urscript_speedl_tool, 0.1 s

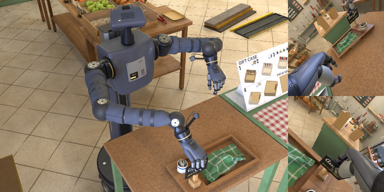R 195 1015 804, 6 100 -4, 65 -7 -76, 0, tips 15 38 124, 20 54 126, 4 53 124, -13 49 122, -27 50 110. L 330 966 1250, 0 100 0, -35 0 93, 17, tips 15 -24 124, 15 -69 125, 7 -43 74, -10 -40 66, -21 -39 59. Base. Camera 1169, -2 62 78, 100 3 0

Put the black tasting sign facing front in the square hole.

speedl(in_tool([0.003, 0.000, 0.028, 0.00, 0.00, 0.00]), a=5) # right
rq_move(255) # right
set_thumb([0.000, 0.000, 0.000]) # right
set_index([0.000, 0.000, 0.000]) # right
set_middle([0.000, 0.000, 0.000]) # right
set_ring([0.000, 0.000, 0.000]) # right
set_little([0.000, 0.000, 0.000]) # right
speedl(in_tool([0.000, 0.000, 0.000, 0.00, 0.00, 0.00]), a=5) # left
rq_move(209) # left
set_thumb([0.000, 0.000, 0.000]) # left
set_index([0.000, 0.000, 0.000]) # left
set_middle([0.000, 0.000, 0.000]) # left
set_ring([0.000, 0.000, 0.000]) # left
set_little([0.000, 0.000, 0.000]) # left
set_base([0.000, 0.000, 0.00])
